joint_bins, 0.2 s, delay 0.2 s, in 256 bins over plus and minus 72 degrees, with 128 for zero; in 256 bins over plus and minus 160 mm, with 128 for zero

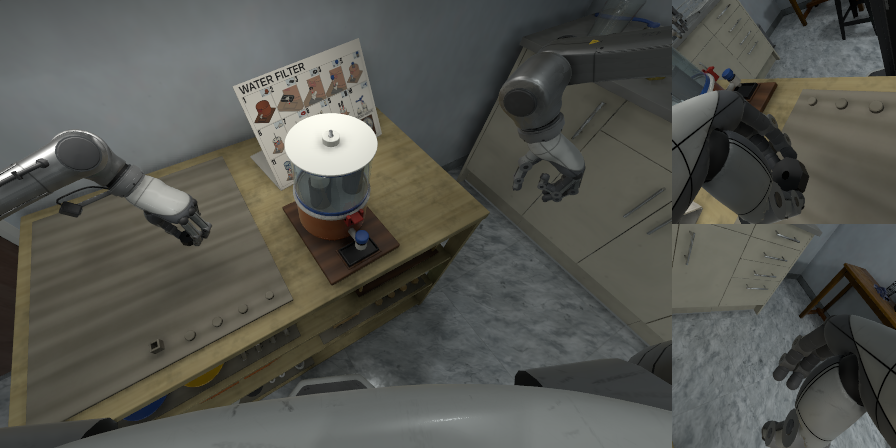R joints 90 78 -109 99 -94 96 -24, 490 -465 205, 0 0 -100, -51 -86 0, 42, tips 14 22 134, 26 79 135, 7 80 135, -11 44 71. L joints 34 68 -40 115 105 -73 -62, 494 283 127, -1 1 -100, 26 96 1, 29, tips 15 -27 134, 26 -72 135, 6 -72 135, -11 -46 60. Torso joints 781. Base. Head -6 55. Camera 127 -7 668, 56 -6 -83, -10 -100 0

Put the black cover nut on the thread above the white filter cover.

128 128 128 128 128 128 128 103 128 128 128 128 128 128 128 128 128 128 128 128 134 126 127 137 115 133 162 35 128 128 128 128 128 128 128 128 128 128 128 128 128 128 128 128 128 128
